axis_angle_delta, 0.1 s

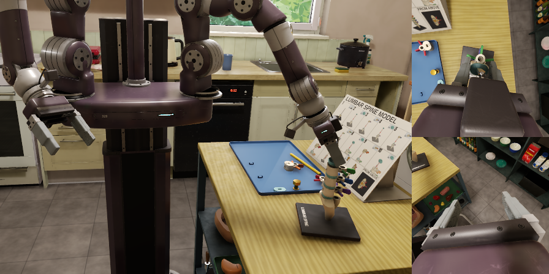R 298 -163 303, 58 53 -62, 74 -65 13, 94. L 293 541 223, 19 51 -84, 94 -35 0, 43. Base. Camera 1101 -48 627, -90 23 -36, 22 97 4

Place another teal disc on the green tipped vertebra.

right position: 0.0 -0.1 0.0; rotation: 0.11 -0.99 0.06 0.1
left position: 0.0 -0.1 -0.5; gripper: 5.9
base: 0.0 0.0 0.0
